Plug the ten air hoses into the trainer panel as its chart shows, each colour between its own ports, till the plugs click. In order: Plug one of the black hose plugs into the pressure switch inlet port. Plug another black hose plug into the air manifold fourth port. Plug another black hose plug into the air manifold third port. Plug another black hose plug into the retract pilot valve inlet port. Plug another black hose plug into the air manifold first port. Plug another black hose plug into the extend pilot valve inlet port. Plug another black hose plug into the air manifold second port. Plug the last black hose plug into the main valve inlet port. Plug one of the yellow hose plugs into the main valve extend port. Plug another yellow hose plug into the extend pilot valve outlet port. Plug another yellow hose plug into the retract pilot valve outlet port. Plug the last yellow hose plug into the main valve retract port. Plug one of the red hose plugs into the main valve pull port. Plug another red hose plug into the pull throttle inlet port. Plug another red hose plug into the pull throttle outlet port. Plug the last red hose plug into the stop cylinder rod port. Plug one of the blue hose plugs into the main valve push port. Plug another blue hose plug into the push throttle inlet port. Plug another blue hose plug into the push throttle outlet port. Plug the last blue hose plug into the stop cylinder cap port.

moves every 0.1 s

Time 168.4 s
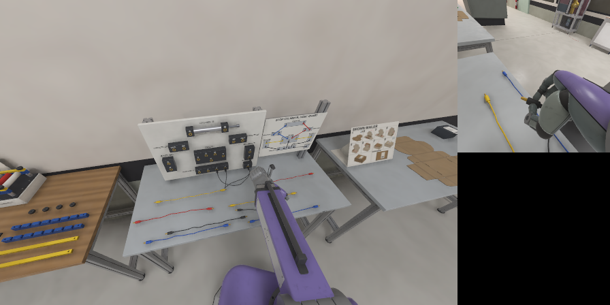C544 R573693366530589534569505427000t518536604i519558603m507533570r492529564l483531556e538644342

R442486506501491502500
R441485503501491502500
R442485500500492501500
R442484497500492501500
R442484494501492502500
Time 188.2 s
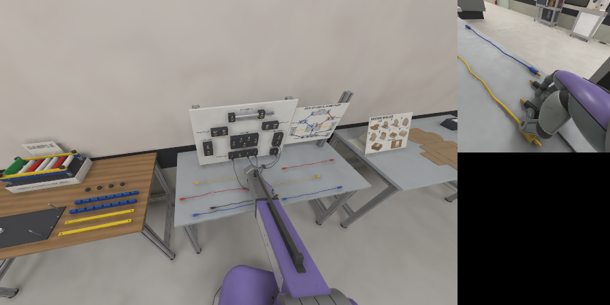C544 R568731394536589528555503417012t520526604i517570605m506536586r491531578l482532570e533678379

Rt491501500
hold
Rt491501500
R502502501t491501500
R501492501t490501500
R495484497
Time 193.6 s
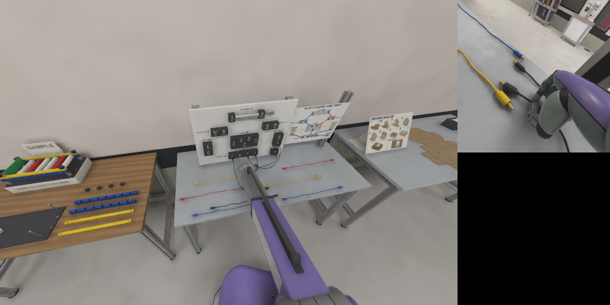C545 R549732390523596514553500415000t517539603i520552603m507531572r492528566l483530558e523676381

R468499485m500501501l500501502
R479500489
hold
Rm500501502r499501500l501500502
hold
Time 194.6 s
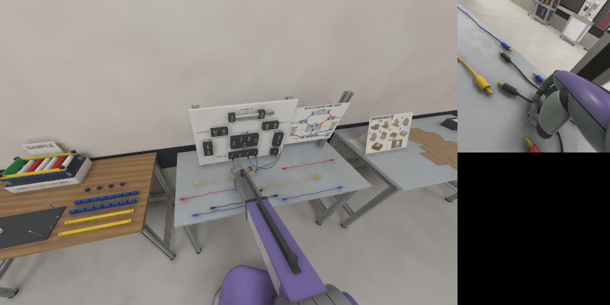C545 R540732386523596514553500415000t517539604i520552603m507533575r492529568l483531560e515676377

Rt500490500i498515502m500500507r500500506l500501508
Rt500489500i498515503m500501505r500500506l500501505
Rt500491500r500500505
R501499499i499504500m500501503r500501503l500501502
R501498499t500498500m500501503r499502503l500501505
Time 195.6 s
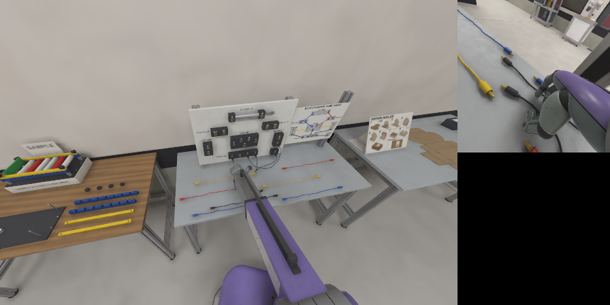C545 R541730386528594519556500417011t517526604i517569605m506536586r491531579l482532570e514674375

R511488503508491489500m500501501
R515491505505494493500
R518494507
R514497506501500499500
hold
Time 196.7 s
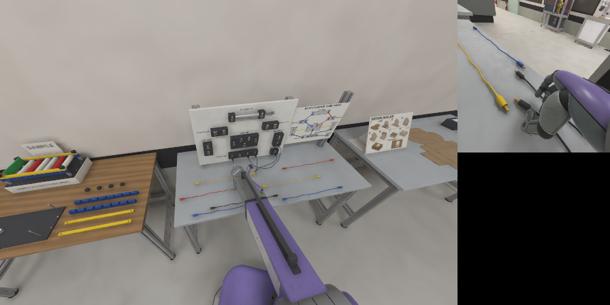C545 R548726390535589528563500422012t517526604i517569605m506536587r491532579l482532570e516674372

R513509507
R513513506500501500500
R508514503
R503511501
R501507500
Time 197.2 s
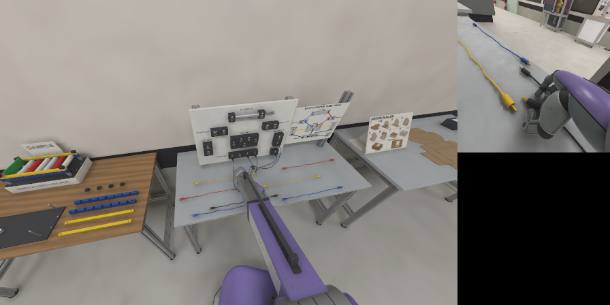C545 R552732392536589528562500422012t517526604i517569605m506536587r491532579l482532570e519679375

R501504499
R501503499
hold
Ri500501501
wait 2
Rt500503500i500498501
Rt500505500i500496501
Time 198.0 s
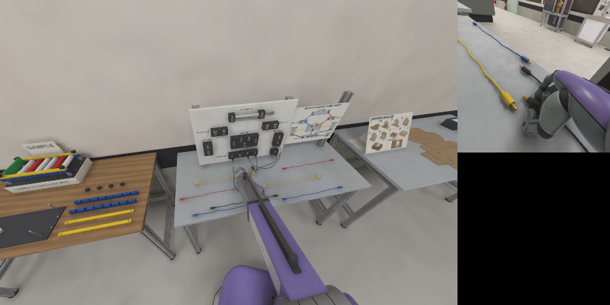C545 R553733392536589528562500422010t518527604i518568604m506536587r491532579l482532570e519680375

hold
Rt500503500i500496500
Ri500496500
Rt499502500i500496500
Ri500496500
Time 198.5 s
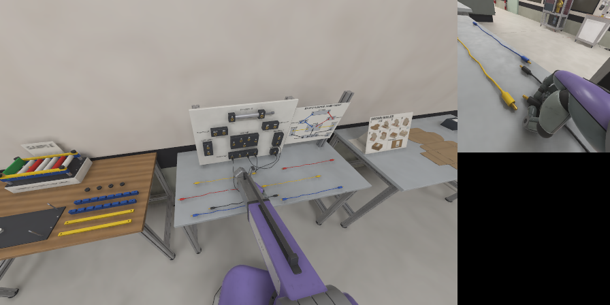C545 R553733392536589528562500422002t518532604i518562604m506536587r491532579l482532570e519680375

Rt500503501i501496500
Rt500503500i501496499
Rt499500500i500499500
Rt500503498i501496497m500499497r500499497l500500499
Rt500506497i501493496m500498496r500499496l501499496
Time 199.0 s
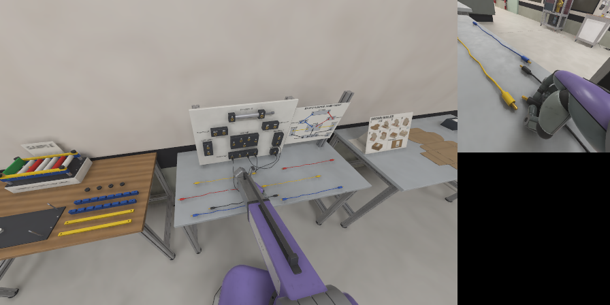C545 R553733392535589528562500422000t518534603i519559604m506536585r491531578l482532569e519680375

Rt500508497i501492496m500498496
Rt500508497i501491495m500498496r501499496l502499496
Rm500498496r501499496l502500496
Rm501499496r500499496l501500496
Rm501499496r500499496l501499496
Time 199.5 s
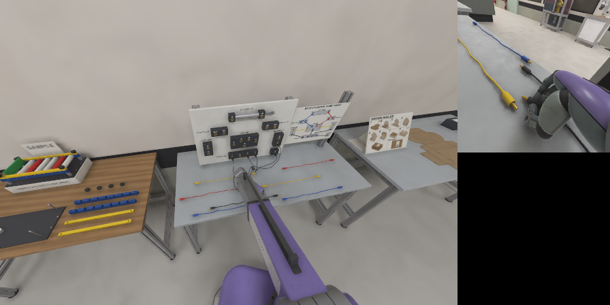C545 R553733392536589528562500422000t518536603i519559604m507533579r492530572l484531562e519680375

R501499499m500499496r500499496l500499496
R501494499m500499496r500499496
R500486499500499500500m500499496r500499496l500500498
R497475500501496500500t500504497i501493497m500499496r500499496l500501498
R491467502501491501500t500502498i501496498m500500496r500500496
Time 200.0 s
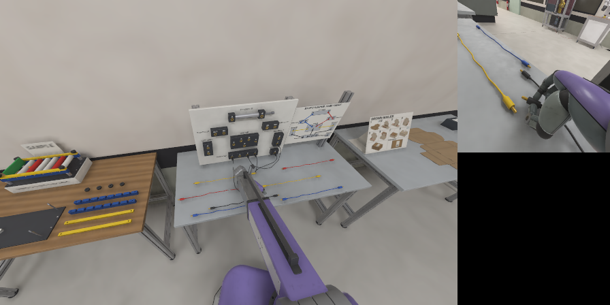C545 R552728392535589529564500423000t518536604i519559604m507532574r492528567l483530558e519676374

R478464506501487501500l500501500
R464466511502483501500i501495497m500501499r500501498
R455472514502482501500i501494497l500500502
R452476515502481502500t500503497i501493496r500501498l501500501
R451479515501482502500t500504497m500500499
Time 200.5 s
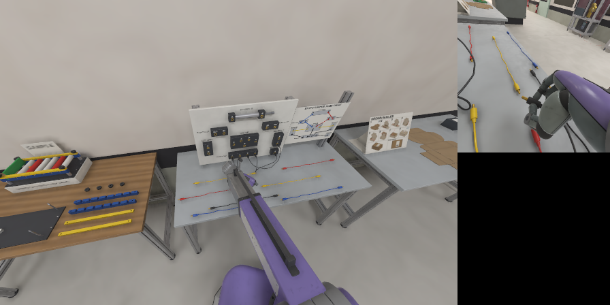C545 R532713399522589540584503445000t518536603i519559604m507533571r492529565l483531557e505662369

R450480516501481502500t501505497i502492495l501500500
R450482516501481502500t501506497i502491495r499500498
R449482516502481502500t501507496i502490494m500500499
R449483517502482503500
R449484517501482503500r500500498
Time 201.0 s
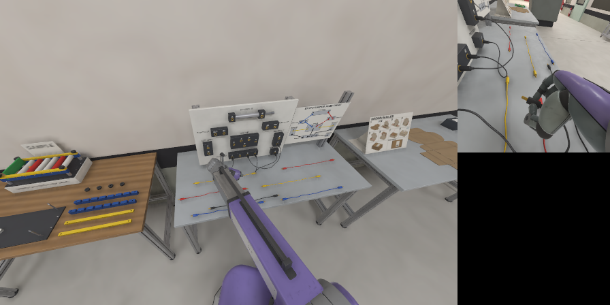C545 R506704407506589546596507473000t518536604i519559604m507533570r492529565l483531557e488654367

R450484518501482503500i502491495
R450484518501481503500
R450484519501481503500
R451484519500481503500
R451485522500481503500
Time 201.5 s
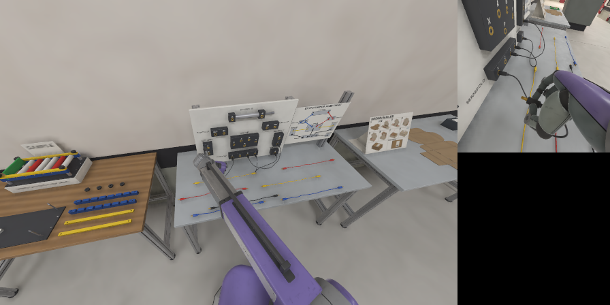C545 R481697417489589545599511504000t518536604i520559604m507533570r492529564l483531557e473647368

R453486524501482503500
R461491526501484502500
R471494527500486502500
R484498526500490502500
R493500522
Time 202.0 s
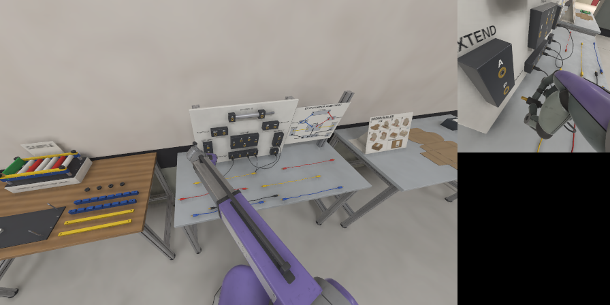C545 R465694429477588540595513527000t518536604i520559604m507533570r492529564l483531557e464644376

R499501512501498501500
R501500504t501505497i500492496
Rt501503498i500494497
Rt501502499i500495498m500500501l500500501
Ri501495497
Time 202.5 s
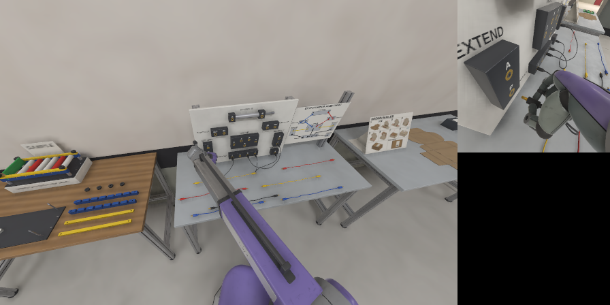C545 R464694431476588541595513528000t518536604i519559605m507533570r492529564l483531557e464644379

Rt500502498m500500502r499501499l500500502
Rl501500502
R500499500
R499499505501498499500
R498498510501497499500
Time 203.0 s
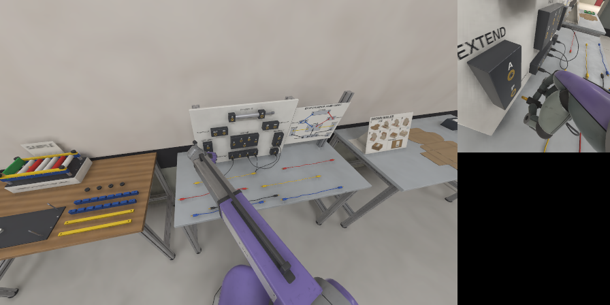C545 R464694433476588541595513529000t518536604i519559604m507533572r492529565l483531558e464645379

R498498511501497499500
R499498508
R500499505
R500499504
R500499503
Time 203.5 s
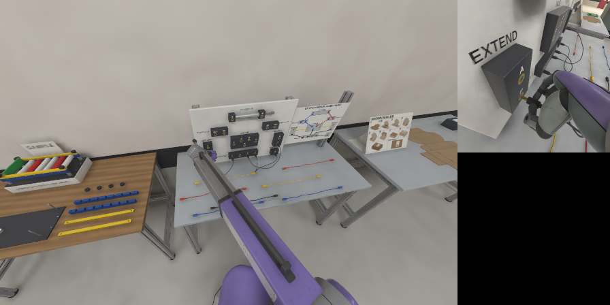C545 R463694437476588541594512531000t518536604i519559604m507533572r492529565l483531558e463645382

R500498503
R500498502
R500498502
hold
hold
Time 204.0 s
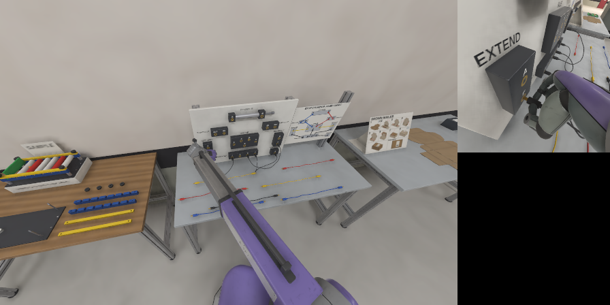C545 R463694438476588541594512531000t518536604i519560604m507533572r492529565l483531558e463645384

Rt501503498i501494497
Rt501504497i501493496m500500499r500500498l501500500
Rt500505497i501492496
Rt501509495i502489493l501500501
R500499501t501511494i503487492
R500499502t501507496i502491495m500500499l501500500
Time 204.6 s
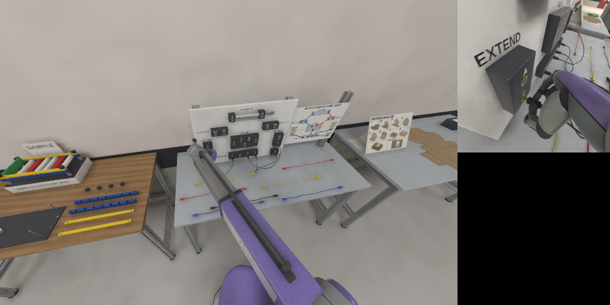C545 R463694438476588541594512531000t518536603i519559604m507532571r492529565l483531557e463645384

R499499503t501506497i502492496
R499499504t501508496i502490495
R498500505t501510494i502489493
R498500505t501511493i502487492
R498500506t502513492i503486491
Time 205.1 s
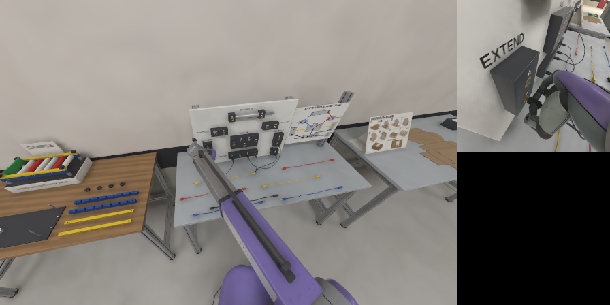C545 R462694440476588541594512531000t518536603i520559604m507533570r492529564l483531557e462645386

R498499507t503514492i503485490
R498499508
R498500507
hold
hold
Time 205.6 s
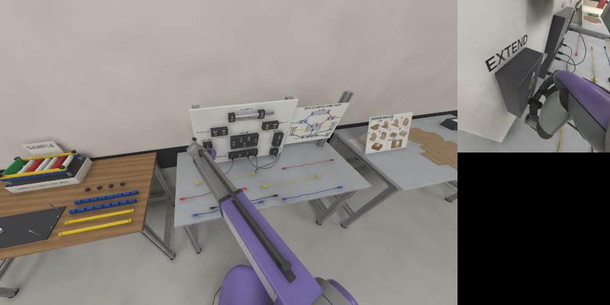C545 R462694441476588541595512530000t517537603i519559603m507532570r492529564l483531557e461645388

R500499501
R501499498
R501499496
R502499496
hold
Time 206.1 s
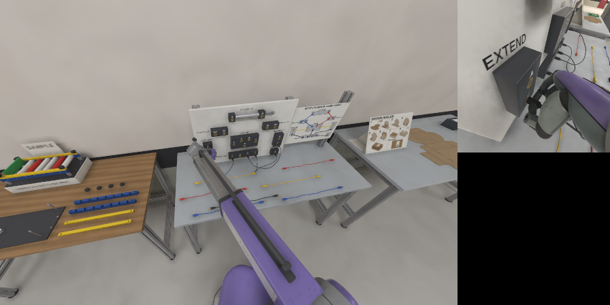C545 R462694440475588541594512531000t519536604i519558603m507532570r492529564l483531557e462645386

hold
R501498497
Rt501511494i503489494
R501499498t500504498i501496498r500500499l501500500
R501499499t500499500i499500500r500500499l500500499
R501499500i499500500r499500500l500500501
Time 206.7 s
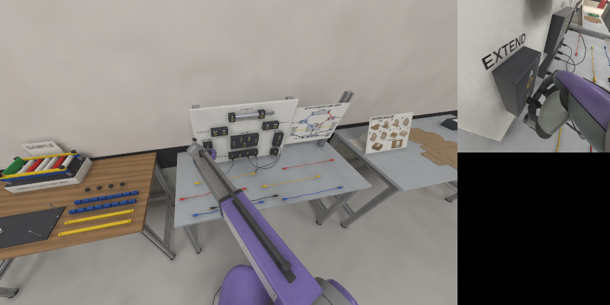C545 R463694440476588541594512531000t519535604i519560604m507532570r492529564l483531556e462645386

Rt500499500i499500500r499500500l500500501
R500499500t500499500i500500499r500500501
Rt500497501i499502500r501500500l501500500
R501498500t499493499i499507500m500500504r500500503l500500502
R501497499t499490500i499511501m500501507l500499506
R502494496t499494500i499508500m499502512r499501509l500500509
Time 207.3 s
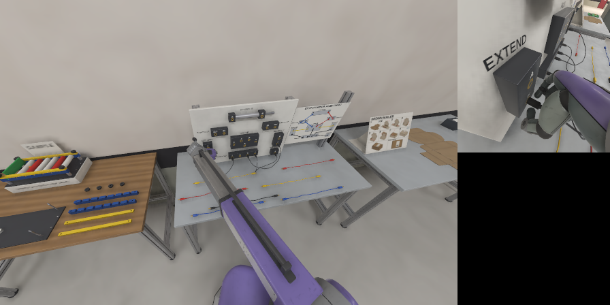C545 R463694440476588541594512531010t518526604i518569605m507533575r492529568l482530561e462645386

R503490493t499498500i499503501m499502511l500501509
R505485488i500499500m499503508r499501506l500502507
R507480482m500501503r500501503l500502505
R509478473i500499500m500501503r500501503l500501502
R510478465m500501502l500501502
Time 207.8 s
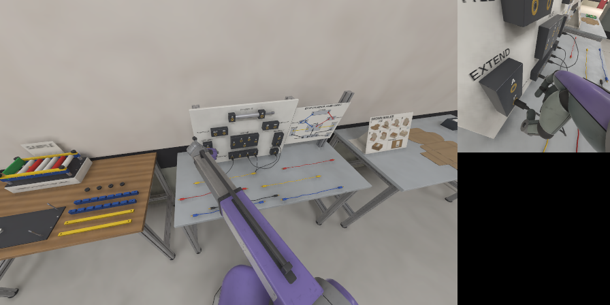C545 R465686432475588541594512531012t517526604i517570605m506535585r492531577l482532569e465639379

R509484464m500501502
R508489468
R506494480l500500501
hold
hold
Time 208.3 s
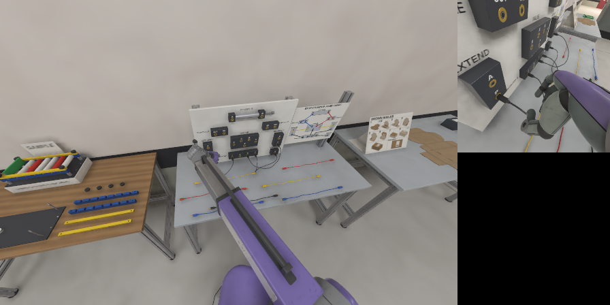C545 R468682421476588541594512531012t517526604i517570605m506536587r492531578l481532570e468634367

R500499500
hold
R505499494500502500500
R512499484500506500500
R524502476500510499500
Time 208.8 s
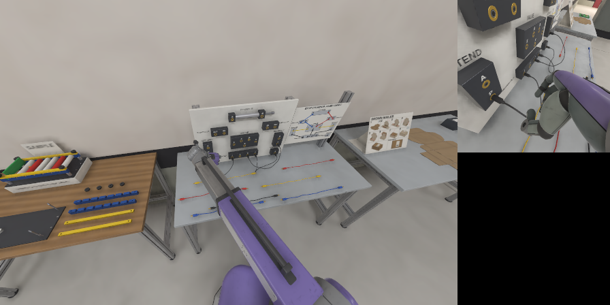C545 R471682418478588542596512526012t517526604i517570605m506536587r492531578l481532570e469634366

R537507474501514499500
R548512476500516498500
R552515477500517498500
R553516478499517498500
R552516480500517498500
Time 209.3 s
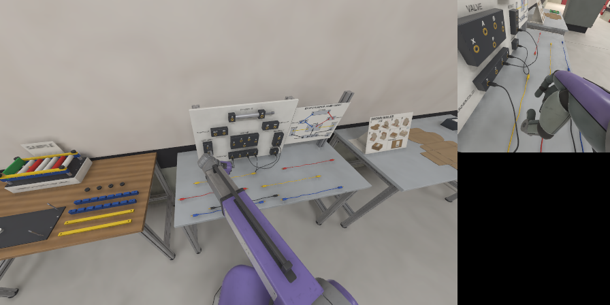C545 R494689407492588547600509500012t517526604i517570605m506536587r492531578l481532570e481640358

R553516480499517498500
R553516481499517498500
R553516481499517498500
R553517481499517498500
R553516481499517498500
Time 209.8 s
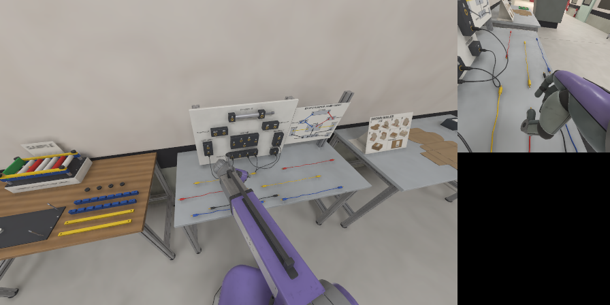C545 R520697398507588546596507473012t517526604i517570605m506536587r492531578l481532570e497647356

R553517482499517498500
R553517482499517498500
R553518482499517499500
R553518482498517499500
R552518482498517498500
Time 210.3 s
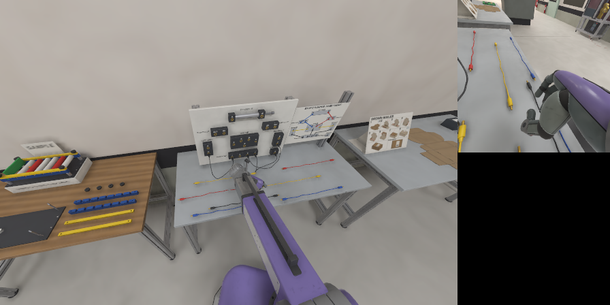C545 R546706389521589541585504447012t517526604i517570605m506536587r492531578l481532570e514654357

R552519483498517498500
R551521483499517498500
R548525484499517499500
R541528486499516499500
R530530490499514499500
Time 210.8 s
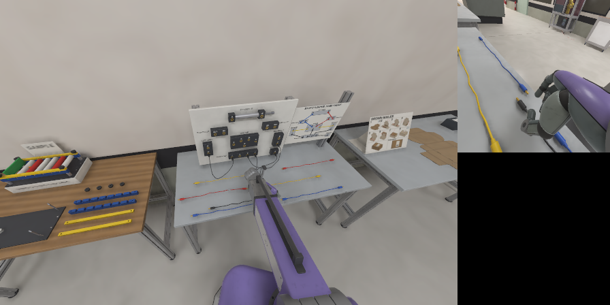C545 R569718381533589532567502426012t517526604i517570605m506536587r492531578l481532570e532665360

R517530495499511499500
R506523498499508500500
R501512499499504500500
hold
hold
hold
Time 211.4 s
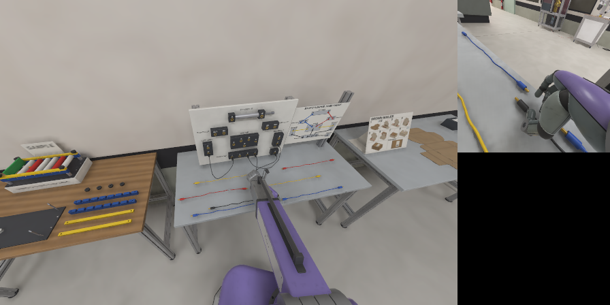C545 R571726380536589527560500420012t517526604i517570605m506536587r492531578l481532570e536673364

R507504505500506500500
R513508510500511500500
R513512510500510500500
R508513505
R503512501
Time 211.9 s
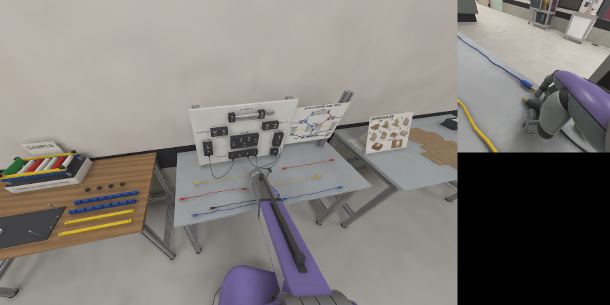C545 R575730383539589523551500414012t517526604i517570605m506536587r492531578l481532570e540677371

R501508500
R500505499
R500503499
hold
hold
Rt500502500i500499501
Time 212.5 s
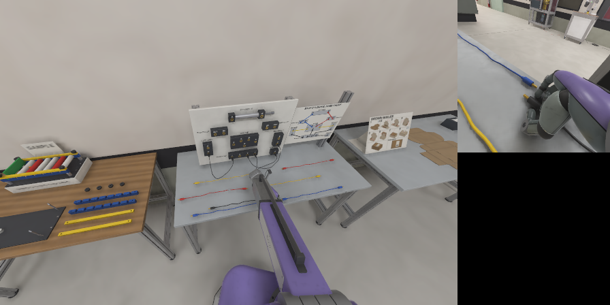C545 R576733383539589523551500414012t517526604i518569604m506536587r492531578l481532570e540680371

Rt500505500i500496500
hold
Rt500504500i500496500
Ri500496500
Ri500496500
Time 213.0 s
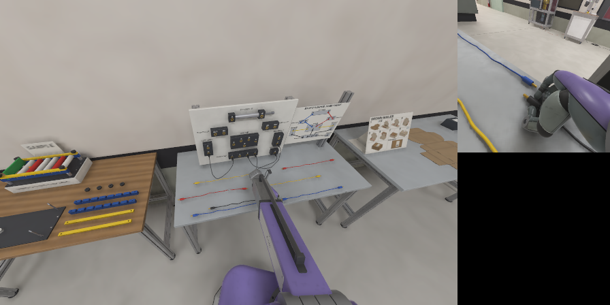C545 R575733383539589523551500414003t518531604i518563604m506536587r492531578l481532570e540680371

Rt499502500i500496500
Rt499503500i500496500
Rt499504501i500496500
Rt499501499i500498499
Rt500506497i501494496m500499497r500499497l501499498
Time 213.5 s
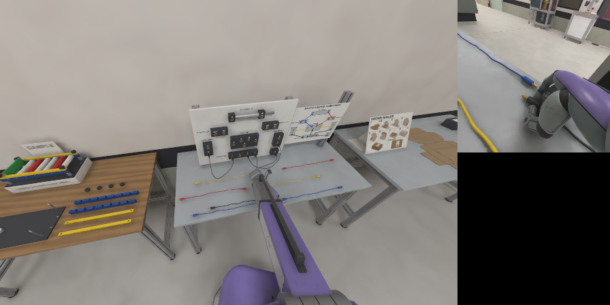C545 R575733384539589523551500414000t518533604i519560604m506536587r492531578l481532570e540680371

Rt501511494i503489493m500498496r500499496l502499496
Rt501513494i503488492m500498496r500499496
Rt501513494i502487492m500498496r500499496l502500496
Ri501487492m500498496r500499496l502500496
Rt502513494m500499496r500499496l501499496
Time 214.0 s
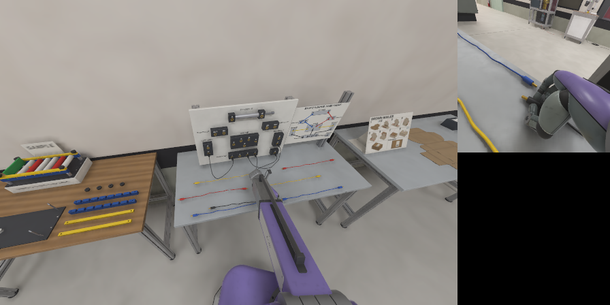C545 R575733384539589523551500414000t518536603i519558603m506533580r492530573l484531563e540680371

Rm500499496r500499496l501499496
Rm500499496r500499496l500499496
R501497499t501511494m500499496r500499496
R501490499i503488493m500499496r500499496l500500498
R500481500500498500500t501508495i502490494m500500496r500500496l500501498
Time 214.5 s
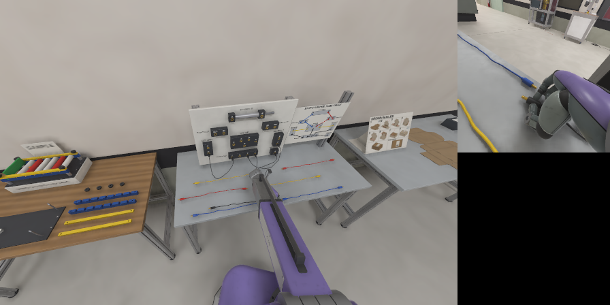C545 R575732383539589523551500414000t518536604i519559604m507532575r492528568l483530559e540679371

R498473502499493500500t501504498i501494497m500500497r500500496
R491471508498487499500t501503498i501495497m500500497
R483472517498483498500i501494497m500501497r500500497
R475477524498481498500r500501498
R470482528498480498500t500504497i501492495
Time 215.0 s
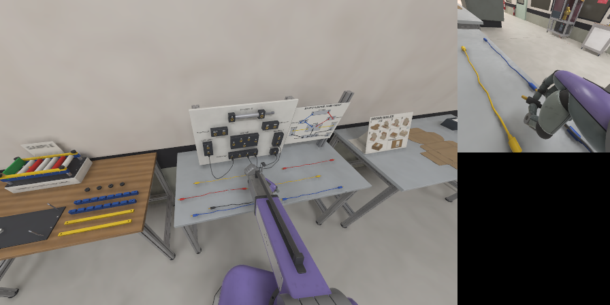C545 R568718391534589529570496429000t518536604i519560604m507533570r492528564l483531557e533668370

R468488529498479498500t500506497i502491495
R468491530498479497500t500507496i502490494
R468492530498480497500t501508496i502489494
R468493531499480498500t501509495i502489493
R468494531499479498500t502509495
